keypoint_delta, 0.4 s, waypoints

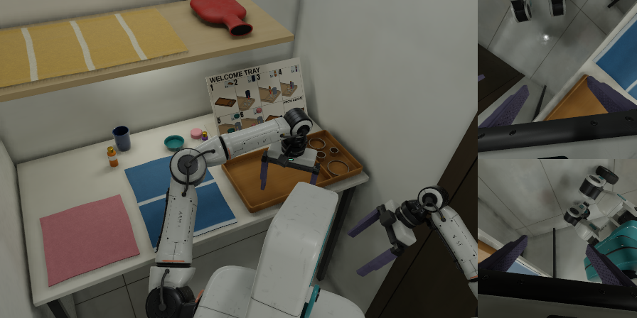R 368 951 634, -56 83 -7, -4 -11 -99, 128. L 170 882 798, 0 100 0, -95 0 30, 128. Base. Camera 1085, 2 69 73, 100 -3 0

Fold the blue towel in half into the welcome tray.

R468487560625523520568554527 L500501500 B500500500
